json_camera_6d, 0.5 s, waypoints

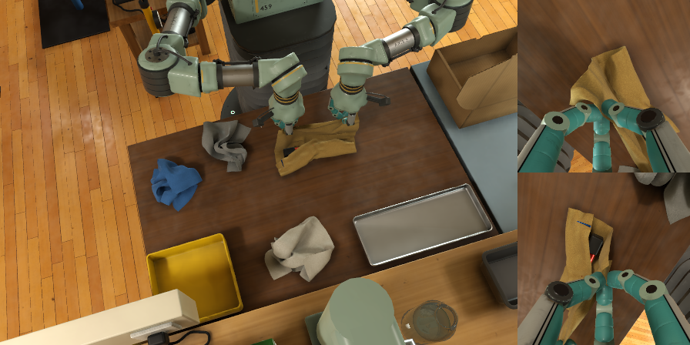R 78 -125 1174, 8 41 91, -12 -90 41, 0, tips 0 -5 147, 8 7 148, -6 4 147. L 238 -152 1191, 7 41 91, 19 89 -42, 1, tips 0 6 147, 2 -8 145, -8 -7 148. Base. Camera 1953, -7 -41 -91
{"right": {"position": [0.078, -0.125, 1.174], "rotation": [-0.990, 0.137, 0.021, -0.116, -0.903, 0.414], "gripper": 0.000, "thumb": [0.000, -0.005, 0.147], "index": [0.008, 0.007, 0.148], "middle": [-0.006, 0.004, 0.147]}, "left": {"position": [0.238, -0.152, 1.191], "rotation": [0.979, -0.203, 0.013, 0.189, 0.888, -0.418], "gripper": 0.001, "thumb": [0.000, 0.006, 0.147], "index": [0.002, -0.008, 0.145], "middle": [-0.008, -0.007, 0.148]}, "base": [0.000, 0.000, 0.000]}

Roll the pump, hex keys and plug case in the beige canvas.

{"right": {"position": [0.086, -0.085, 1.161], "rotation": [-0.990, 0.137, 0.022, -0.115, -0.900, 0.420], "gripper": 0.031, "thumb": [0.000, 0.018, 0.132], "index": [-0.022, -0.013, 0.123], "middle": [0.023, -0.013, 0.123]}, "left": {"position": [0.247, -0.119, 1.181], "rotation": [0.979, -0.204, 0.013, 0.190, 0.887, -0.421], "gripper": 0.028, "thumb": [0.000, -0.018, 0.131], "index": [-0.021, 0.012, 0.124], "middle": [0.022, 0.012, 0.124]}, "base": [0.000, 0.000, 0.000]}
